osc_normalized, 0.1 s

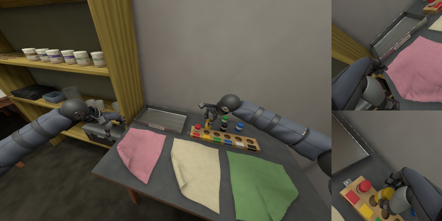R 635 -200 107, 1 0 -100, 100 2 1, 26, tips 16 25 124, 21 65 125, 4 68 126, -12 61 121, -27 63 109. L 511 282 123, 1 0 -100, -93 38 -1, 79, tips 15 1 125, 21 -94 126, 4 -94 125, -12 -95 122, -28 -95 107. Base. Camera 137 7 533, 81 6 -58, 8 -100 0

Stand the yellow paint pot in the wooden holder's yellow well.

[-0.005, -0.003, -0.040, 0.000, 0.000, 0.000, 0.76, -0.006, -0.016, 0.005, -0.005, 0.009, 0.004, 0.000, 0.000, 0.000, 0.000, 0.000, 0.000, 0.000, 0.000, 0.000, 0.000, 0.000, 0.000, 0.000, 0.000, 0.000, -0.65, 0.000, 0.000, 0.000, 0.000, 0.000, 0.000, 0.000, 0.000, 0.000, 0.000, 0.000, 0.000, 0.000, 0.000, 0.000, 0.000, 0.000, 0.000]
